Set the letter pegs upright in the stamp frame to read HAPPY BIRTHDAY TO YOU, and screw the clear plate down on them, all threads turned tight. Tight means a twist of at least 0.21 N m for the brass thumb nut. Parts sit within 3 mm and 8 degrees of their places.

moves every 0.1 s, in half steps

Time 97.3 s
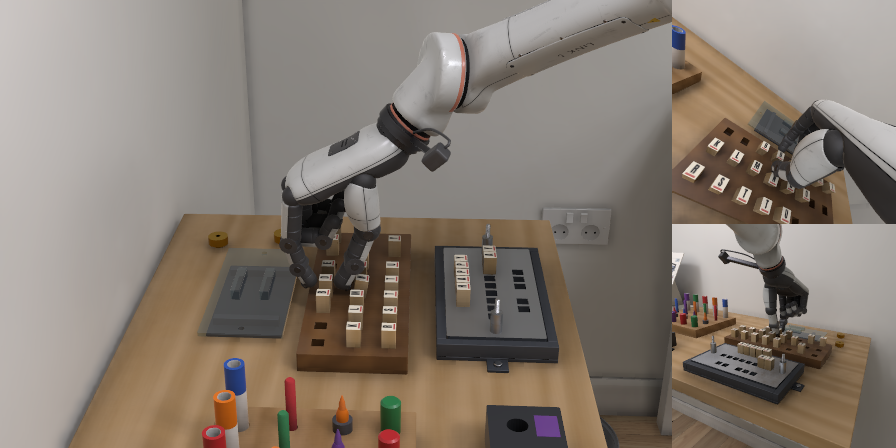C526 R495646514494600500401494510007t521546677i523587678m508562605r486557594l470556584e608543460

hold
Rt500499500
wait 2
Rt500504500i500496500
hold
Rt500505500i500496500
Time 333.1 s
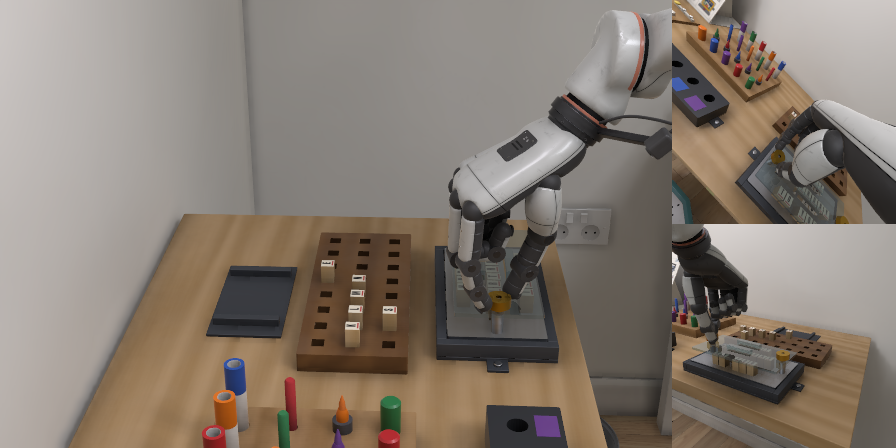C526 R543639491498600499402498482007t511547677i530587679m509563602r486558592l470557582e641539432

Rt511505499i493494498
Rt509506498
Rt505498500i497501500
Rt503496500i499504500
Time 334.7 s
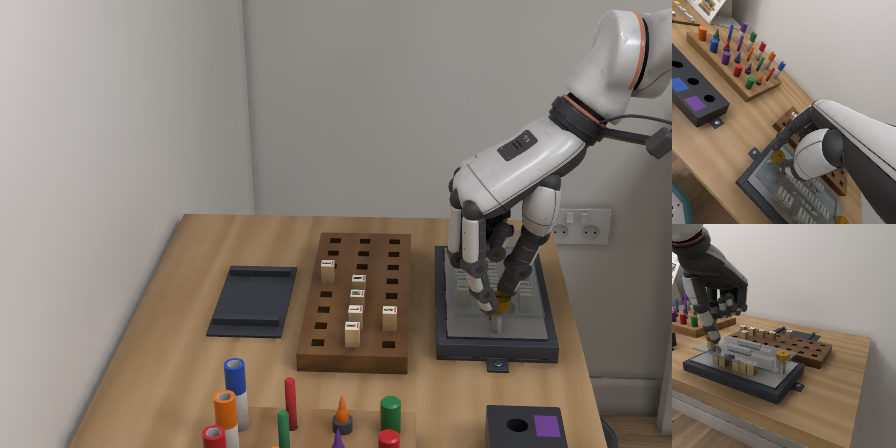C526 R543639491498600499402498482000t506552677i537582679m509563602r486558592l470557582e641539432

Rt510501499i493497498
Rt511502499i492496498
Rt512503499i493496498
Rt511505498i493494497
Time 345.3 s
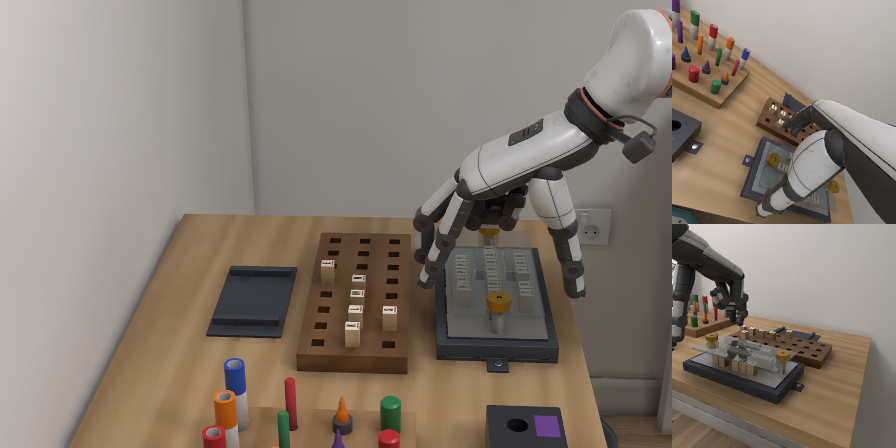C526 R544635491498600501402498521136t522485675i534647678m508645678r486557594l470555585e653542424

hold
Rt500510502i499496501m501493500
Rt500516502i500489501m500488500
Rt500517501i500488500m500488500
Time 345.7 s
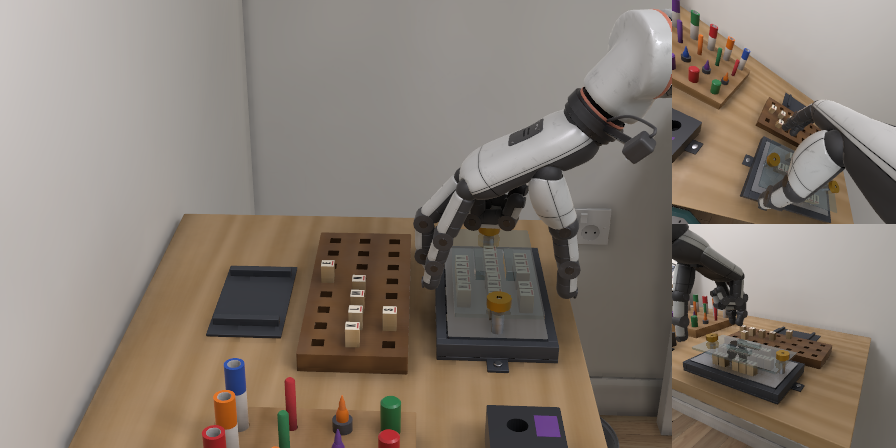C526 R544635491498600501402498521121t522497677i533639679m509639678r486557594l470555585e653542424

Rt499512500i500490499m500488500
Rt499510500i500490500m500488500
Rt500513500i500487500m500488500
Rt500513500i500487500m500488500
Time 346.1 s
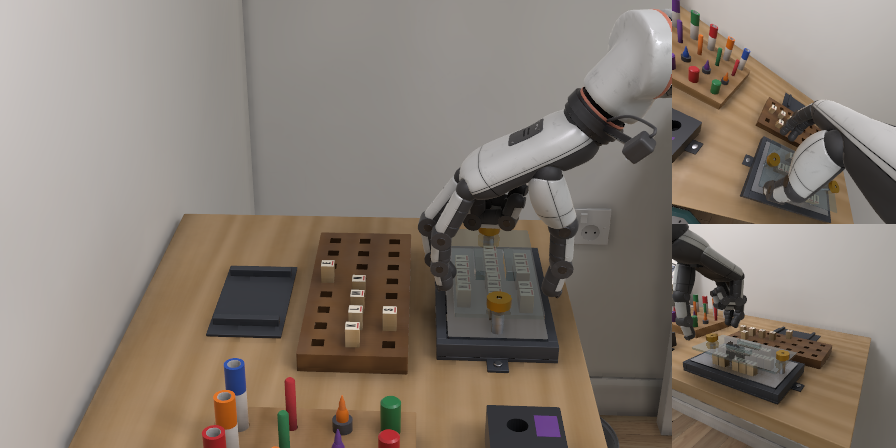C526 R544635491498600501402498521090t521513677i533624678m509624678r486557594l470555585e653542424

Rt500510500i500488500m500488500
Rt500509500i500488500m500488500
Rt500509500i500488500m500488500
Rt500509500i500488500m500488500
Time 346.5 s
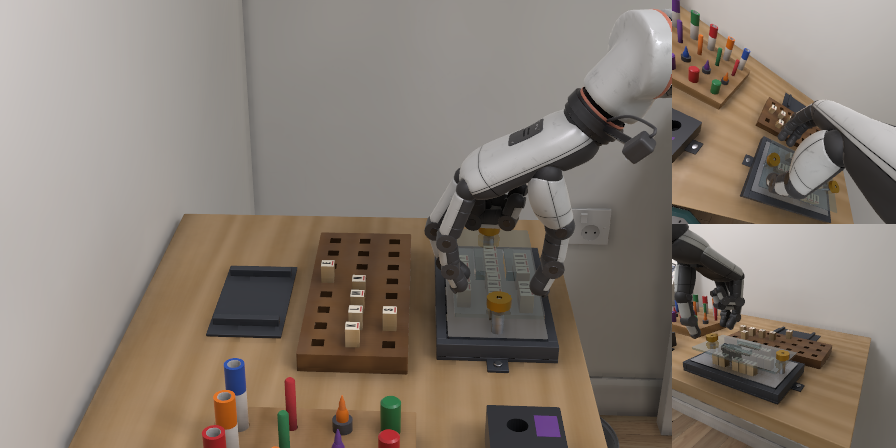C526 R544635491498600501402498521063t521525677i533609678m509608678r486557594l470555585e653542424

Rt500509500i500488500m500488500
Rt500509500i500495500m500495500
Rt500503500i500495500m500496500
Rt500503500
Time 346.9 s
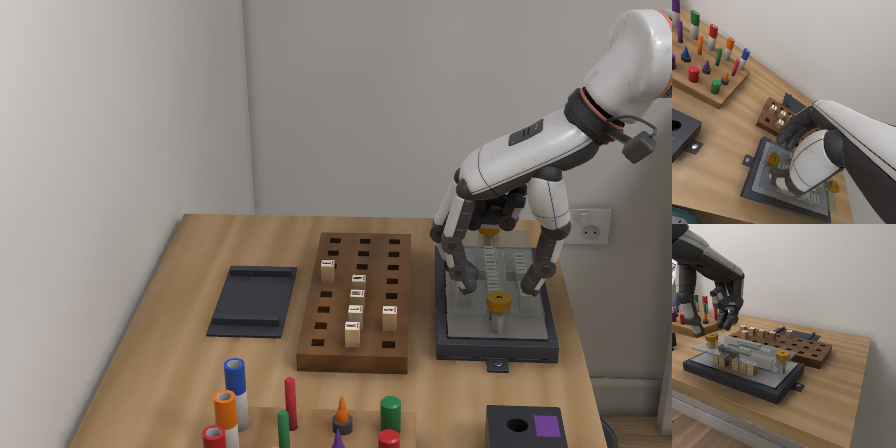C526 R544635491498600501402498521046t521533677i533600678m509600678r486557594l470555585e653542424

Rt500503499m500497499l501500499
Rt500501500m500499500l501500500
Rt500501500
R500500500
R500504500
R502508499
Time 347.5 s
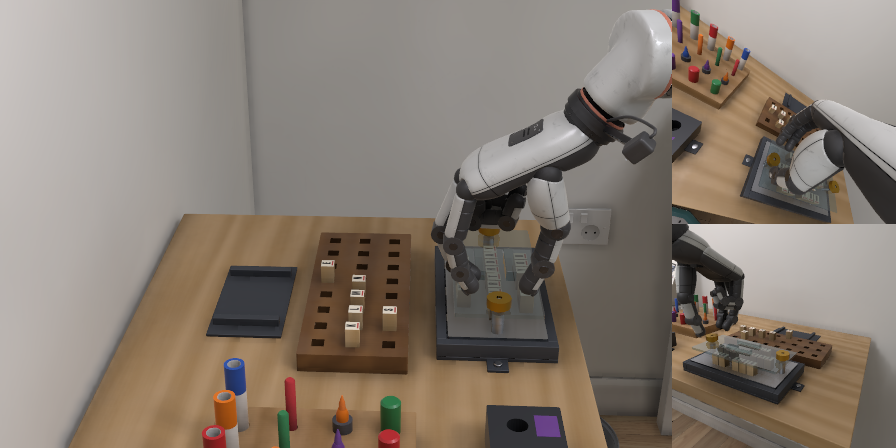C526 R544635491498600501402498521042t521535677i533598678m509598678r486557594l470555585e653542424

R503508501
R503508501
R502508499
R502510499
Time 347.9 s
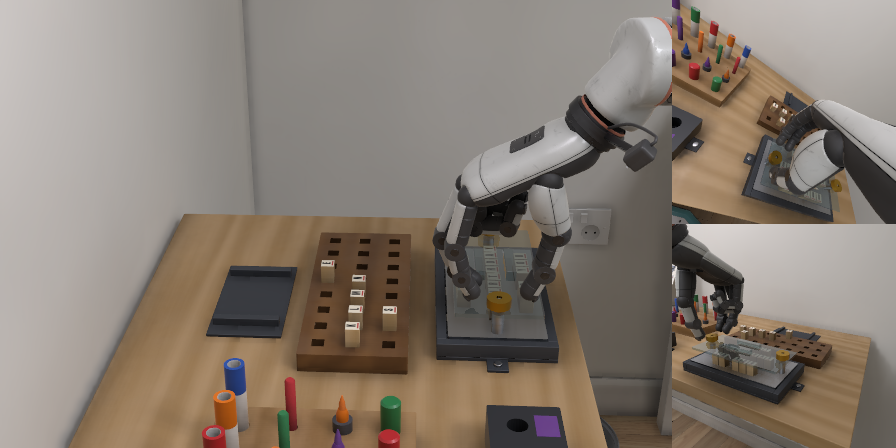C526 R544637491498600501402498521042t521535677i533598678m509598678r486557594l470555585e653542424

R500510500
R500508500
R500506500
R500506500
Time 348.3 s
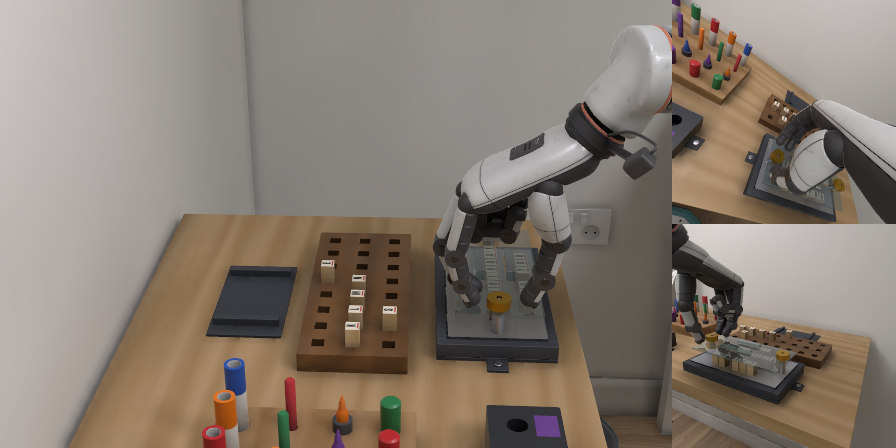C526 R544639491498600501402498521042t521535677i533598678m509598678r486557594l470555585e652542425

hold
hold
hold
R502500499
R502500496
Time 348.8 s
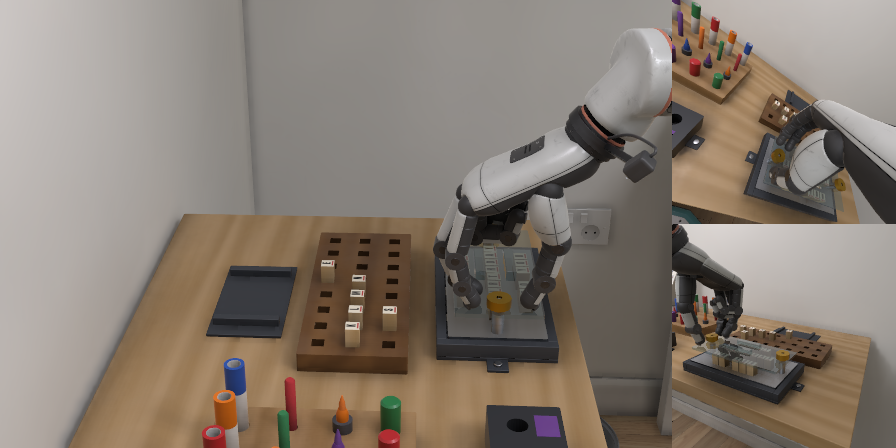C526 R544640491498600501402498521042t521535677i533598678m509598678r486557594l470555585e652541425

hold
hold
hold
Rt500505500i500495500m500495500
hold
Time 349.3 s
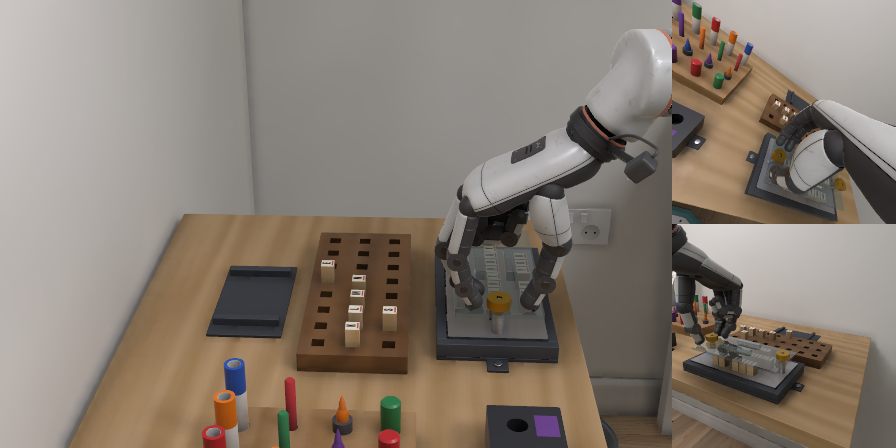C526 R544640491498600501402498521037t521537677i533595678m509596678r486557594l470555585e652542424

R500500500t500505500i500495500m500495500
Rt500504500i500495500m500495500
Rt500504500i500495500m500495500
Rt500504500i500495500m500495500
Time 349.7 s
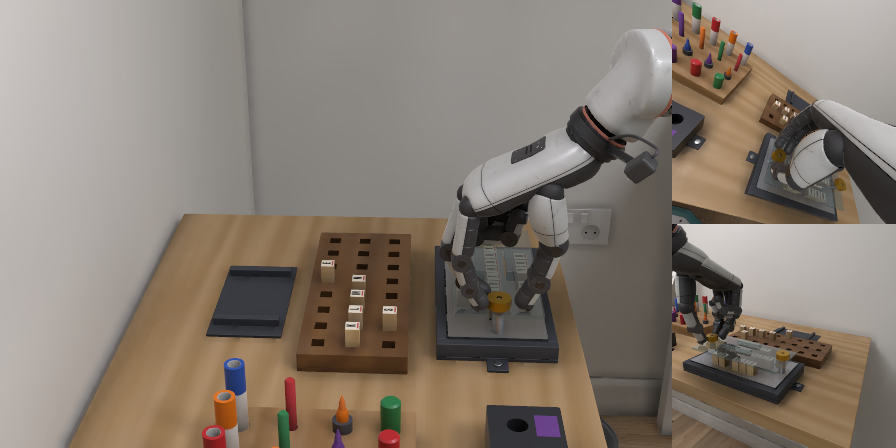C526 R544640491498600501402498521026t522543677i534590678m509589678r486557594l470555585e652542424

Rt500504500i500499500m500495500
Rt500504500m500495500
Rt500504500m500500499
Rt500505499i500495499m500497499
Rt501515495i499490497m500492496r500500497l500501497
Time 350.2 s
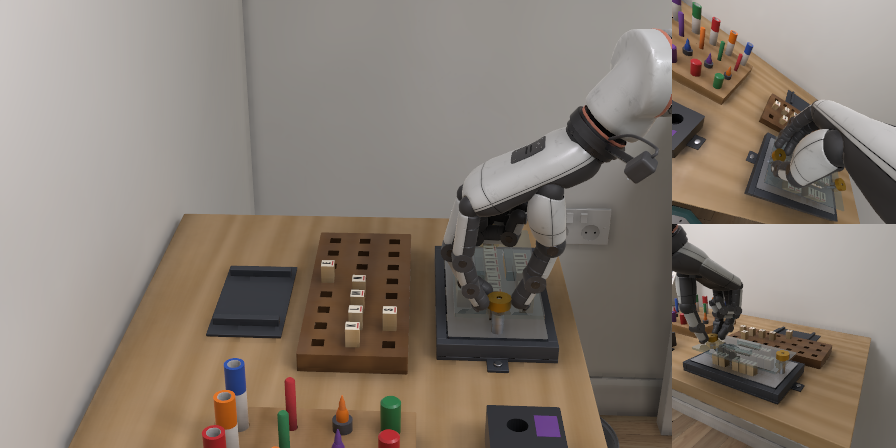C526 R544640491498600501402498521020t522546677i534589678m509587678r486557593l470555584e652542424

Rt502525491i498485495m499486494r500500496l501500496
R500500500500506500500t502521493i498488496m499489495r500500496l501501496
R500500500500518500500t502518494i498489497m500490496r500500496l501501496
R500498500500520500500t503518494r500500496
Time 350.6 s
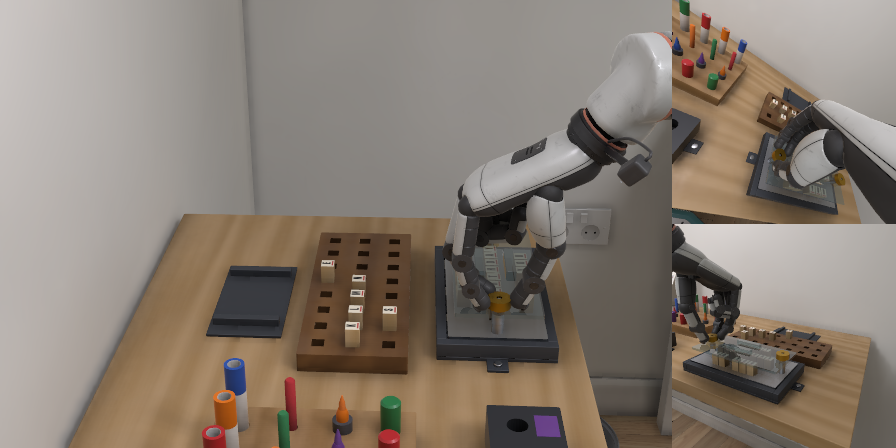C526 R544640491498600501404498527018t520548676i534588678m508585677r486557589l470556580e654542424

R500498500500512500500r500501496l500501497
Rr500501496l500501497
Rt504520494r499501496l500501497
Rt505523492i497488496m499488495r499501496l500501497
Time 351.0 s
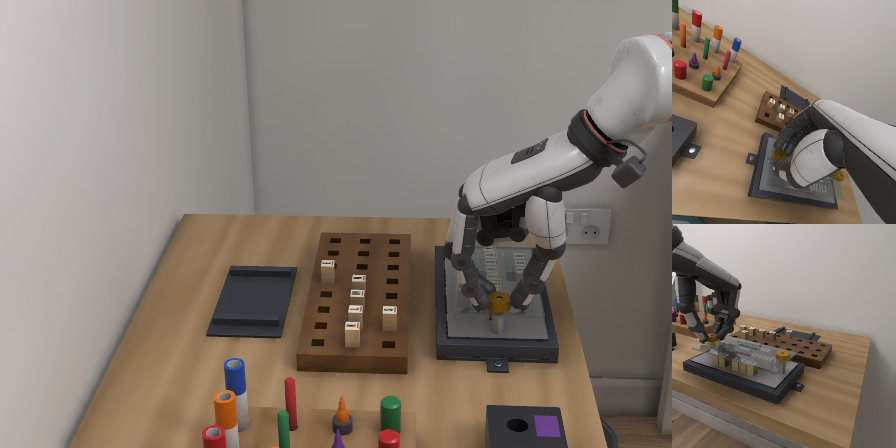C526 R544640491498600501405498532018t520547676i534587678m509586678r486558583l470558575e655542424

Rt505526491i497486496m499487495r499501497l500501497
Rt506527490i497485495m499486494r500501497l500501498
Rt503514496i499493498m500493497r500501500l500500499
Rt500499500i501500500m501500500r500499502l500499502
Rt500499500i500501500m500501500r500499502
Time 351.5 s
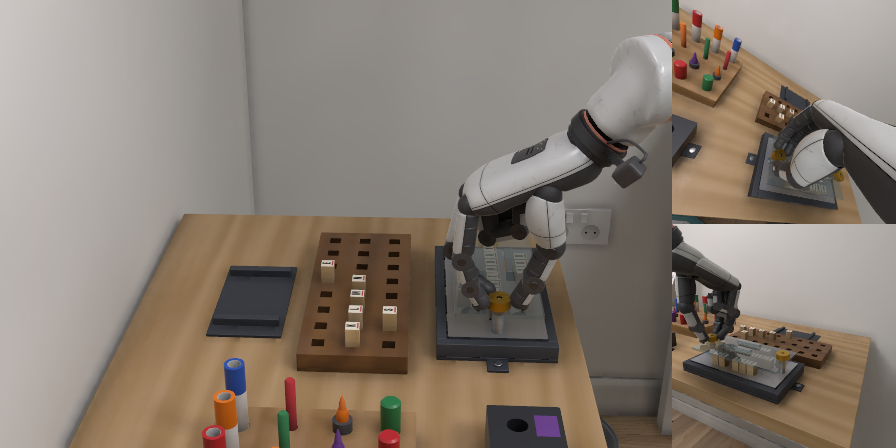C526 R544640491498600501405498532019t520547676i535588678m509586678r486559581l469558573e655542424

Rt500498500i500502500m500502500
Rt500498500i499502500l501500500
Rt500498500i499503500m500502500
Rt501492500i499508500m500510500r500499503l501500502
Rt501491501m500510500r500499506l500500504
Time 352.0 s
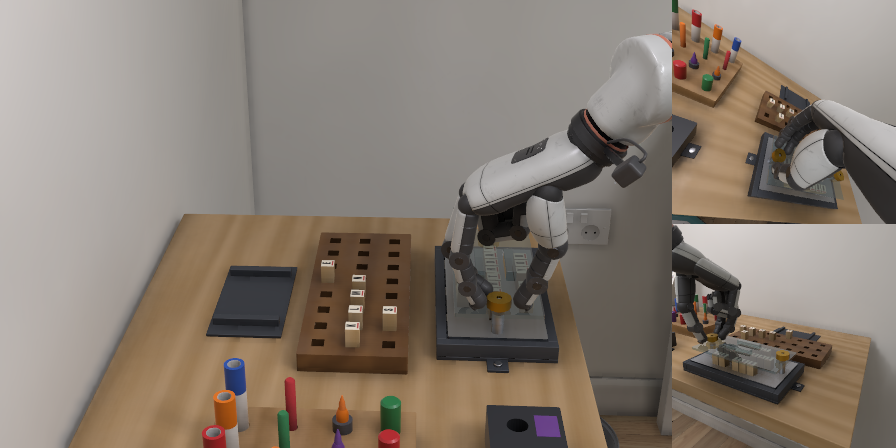C526 R545640491498600501405498532026t520544676i534591678m509589678r486558583l469558575e655542424

Rr500499505l500499504
Rt501497500l500499503
Rr500500503l500500502
Rl500500502
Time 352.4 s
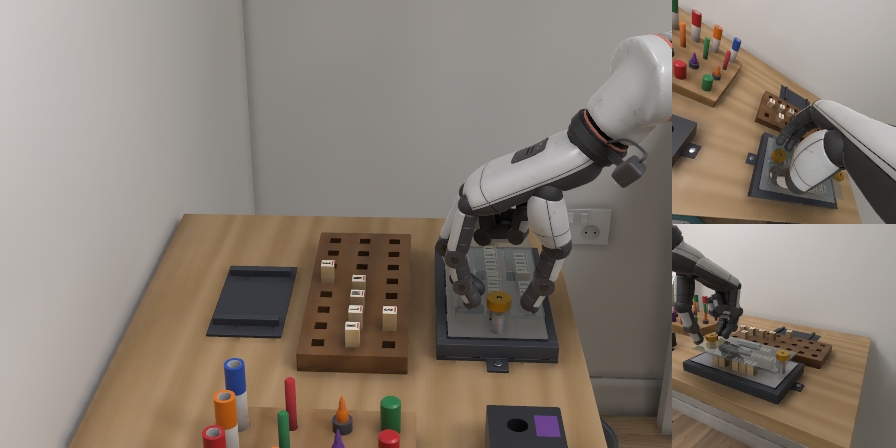C526 R545640491499600501405498532042t521535677i534598678m509598678r486557589l469557580e655542424

Rr500500503l500500502
Rr500500503l501500502
R500500500500494500500r500500503l501500502
R498500501500482500500t500499500
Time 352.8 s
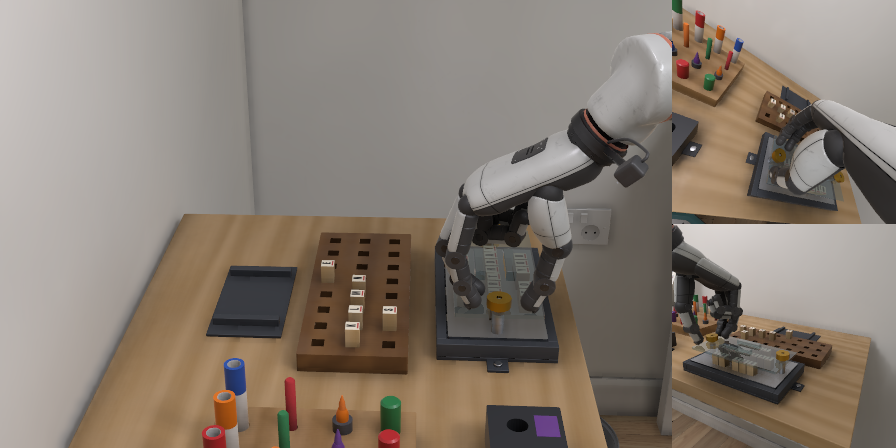C526 R545640491499600501405498531042t521535676i534598678m509598678r486557593l469557582e655542424

R498498504498480501500l500499502
hold
hold
Rl501499501
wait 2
R501500497
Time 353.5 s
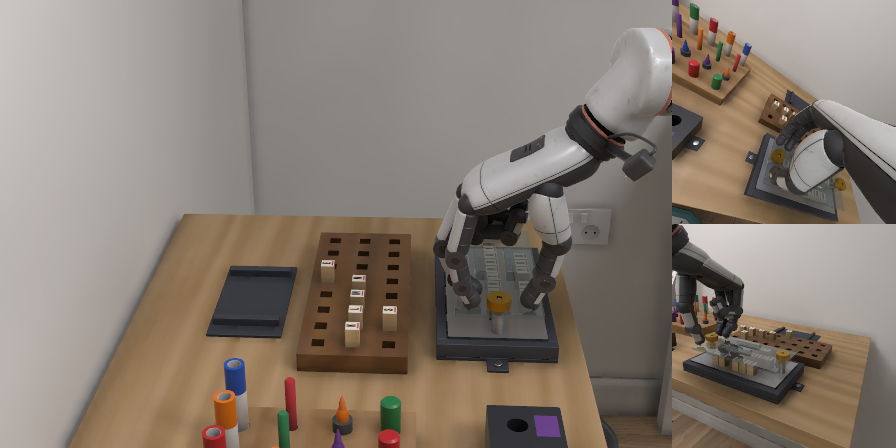C526 R544640491498600500402498522042t521535676i534598678m509598678r486557594l470555585e652541425

hold
R501500497
hold
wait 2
Rt500505500i500494500m500495500
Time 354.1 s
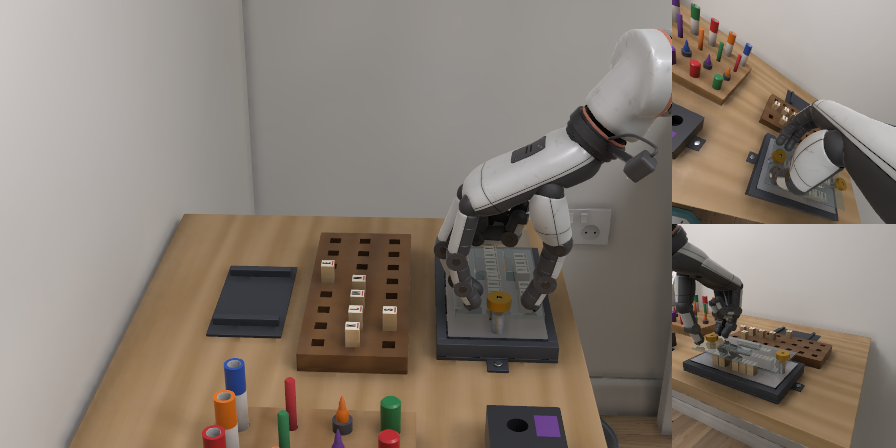C526 R544640490498600500402498522042t521535676i534598678m509598678r486557594l470555585e652542424

hold
Ri500494500m500495500
Rt500504500i500494500m500495500
Ri500494500m500495500
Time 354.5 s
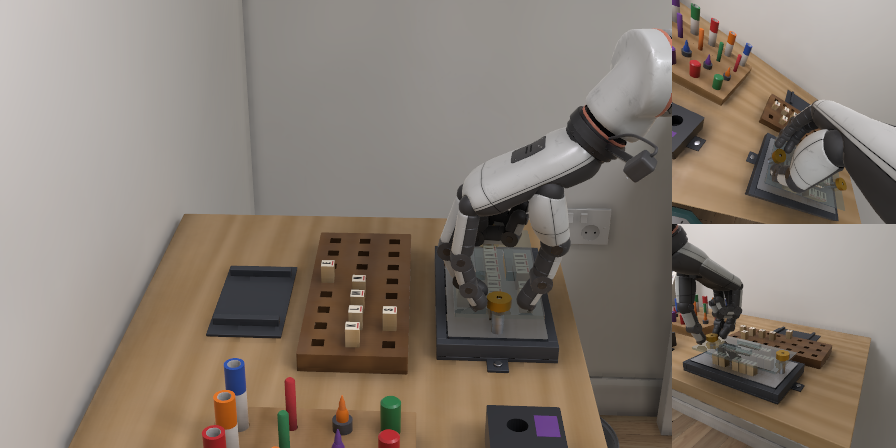C526 R544640490498600500402498522032t521539676i534591678m509593678r486557594l470555585e652542424

Rt500504500i500493500m500495500
Rt500504500i500499499m500495500
Rt500504500m500495500
Rt500504500m500499499
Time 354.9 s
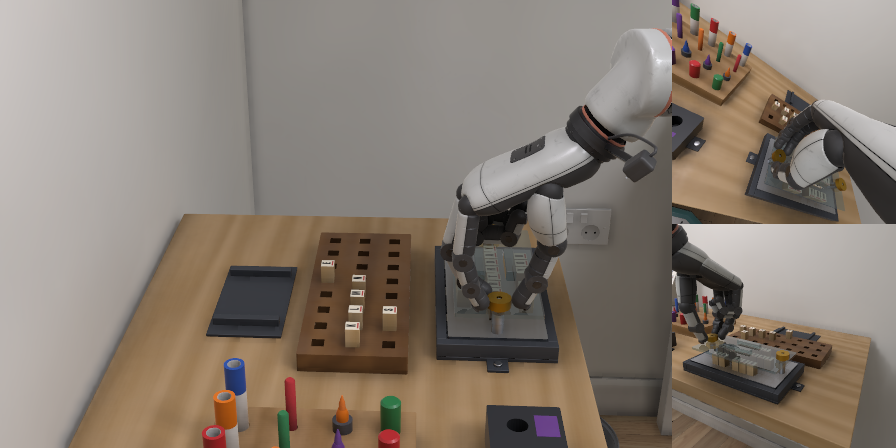C526 R544640490498600500402498522022t521544677i534588678m509587679r486557594l470555585e652542424

Rt500504499i499495499m500497498
Rt501514495i498490497m499491496r500501497l500501497
Rt502524491i498485495m499486494r500500496l501500496
R502500499500506500500t502524492r500500496l501501496
R502500499500516500500t503522493i498487496m500488495r500500496l501501496
